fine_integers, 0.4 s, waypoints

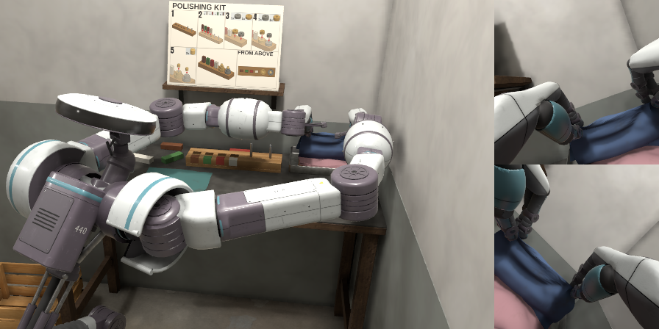R 1065 -377 940, 60 8 -80, 69 45 57, 0, tips 22 54 154, 31 70 156, 6 59 154. L 990 -206 941, 61 3 -79, -71 -43 -56, 0, tips 19 -46 154, 30 -63 155, 6 -66 153. Base. Camera -586 -866 1582, 78 46 -43, 52 -85 3
106501,-37748,94037,13216,22162,5415,0,2153,5406,15392,3092,7029,15627,590,5939,15399,99033,-20629,94088,-22626,14212,-7431,0,1944,-4625,15388,2988,-6322,15498,634,-6632,15282,0,0,0

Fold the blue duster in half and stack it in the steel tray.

105638,-38257,93008,13351,22415,5016,59,2201,6582,15007,2956,5871,15236,598,5638,15291,98213,-20981,92864,-22960,14215,-7144,0,2385,-7155,14473,2832,-4667,14842,657,-6333,15149,-6,2,0
